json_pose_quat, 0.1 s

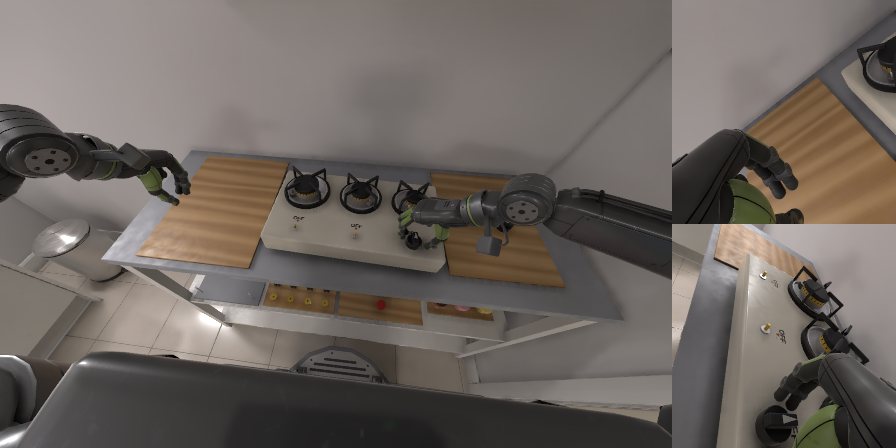R 399 -152 100, 0 6 -100, 49 87 5, 44, tips 14 18 124, 24 77 126, 6 76 126, -10 41 59, -22 41 53. L 398 385 195, 0 0 -100, -100 -1 0, 16, tips 15 -31 125, 23 -62 126, 6 -62 125, -10 -40 66, -21 -39 59. Base. Camera 94 8 547, 59 6 -80, 10 -99 0
{"right": {"position": [0.399, -0.152, 0.100], "rotation": [0.009, -0.252, -0.967, -0.028], "gripper": 0.044, "thumb": [0.014, 0.018, 0.124], "index": [0.024, 0.077, 0.126], "middle": [0.006, 0.076, 0.126], "ring": [-0.010, 0.041, 0.059], "little": [-0.022, 0.041, 0.053]}, "left": {"position": [0.398, 0.385, 0.195], "rotation": [0.002, -0.709, 0.705, -0.001], "gripper": 0.016, "thumb": [0.015, -0.031, 0.125], "index": [0.023, -0.062, 0.126], "middle": [0.006, -0.062, 0.125], "ring": [-0.010, -0.040, 0.066], "little": [-0.021, -0.039, 0.059]}, "base": [0.000, 0.000, 0.000]}

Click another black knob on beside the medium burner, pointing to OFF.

{"right": {"position": [0.399, -0.152, 0.106], "rotation": [0.010, -0.252, -0.967, -0.028], "gripper": 0.045, "thumb": [0.015, 0.016, 0.124], "index": [0.024, 0.078, 0.126], "middle": [0.006, 0.078, 0.126], "ring": [-0.010, 0.041, 0.062], "little": [-0.022, 0.040, 0.056]}, "left": {"position": [0.399, 0.385, 0.194]}}
